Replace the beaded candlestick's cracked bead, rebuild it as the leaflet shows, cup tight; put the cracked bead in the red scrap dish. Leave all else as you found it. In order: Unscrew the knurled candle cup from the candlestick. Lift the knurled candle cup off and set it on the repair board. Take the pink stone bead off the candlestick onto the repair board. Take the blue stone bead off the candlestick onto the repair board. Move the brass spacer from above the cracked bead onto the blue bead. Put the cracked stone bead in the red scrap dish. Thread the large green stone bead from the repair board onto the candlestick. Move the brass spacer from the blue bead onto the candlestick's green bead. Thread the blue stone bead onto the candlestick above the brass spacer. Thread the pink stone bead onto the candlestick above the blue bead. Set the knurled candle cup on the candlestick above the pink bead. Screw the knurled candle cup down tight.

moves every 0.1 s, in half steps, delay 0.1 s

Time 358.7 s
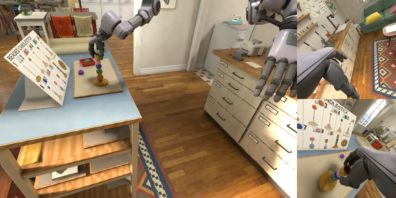C535 R440589469501600501406501534037t514521624i523574625m505573625r489541561l473538556e513530525 L586551345500600500550500586096t515512623i526395624m505394625r484394622l460398603e622517441

R498500500498390502500r500499505
R498500500498390502500i500499500l500500502
R500500500498390500500l500500501
R498498500498390498500
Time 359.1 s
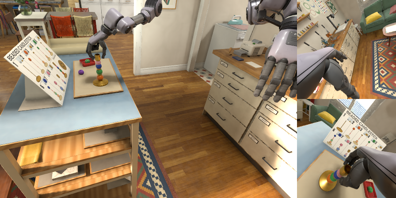C535 R440589470500600502411501454038t514521624i523573625m505573625r489540566l473538559e513533543 L586551345500600500550500586096t515512623i526395624m505394625r484394622l460398603e622517441

R498498500498388498500
R498498498496390499500
R498498498496388499500t501500500
R498496498498390498500
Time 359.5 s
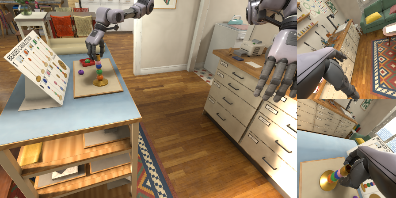C535 R440589470499600501475501403038t515521624i523573625m505573625r489540566l473537559e496530554 L586551345500600500550500586096t515512623i526395624m505394625r484394622l460398603e622518441

R498496498499390496500
R498498498499390496500
R498496498499388496500
R498496498499392496500
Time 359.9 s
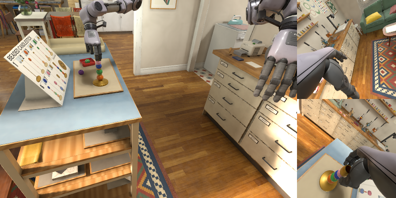C535 R440589470498600501555502416038t515520624i523573625m505573625r489540566l473537559e479525545 L586551345500600500550500586096t515512623i526395624m505394625r484394622l460398603e622518441

R498496498499390496500
R500498498502390498500
R501498496502388498500
R501496496502390498500
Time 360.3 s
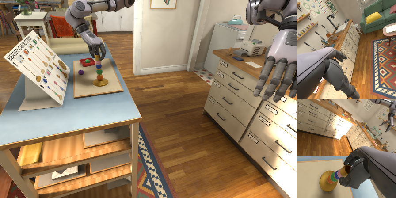C535 R439590470499600499599501483038t515521624i523573625m505573625r489540566l473537559e473517519 L586551345500600500550500586096t515512623i526395624m505394625r484394622l460398603e622518441

R502494498502392500500
R502496498504412499500
R502498498504432499500
R500496498502462500500
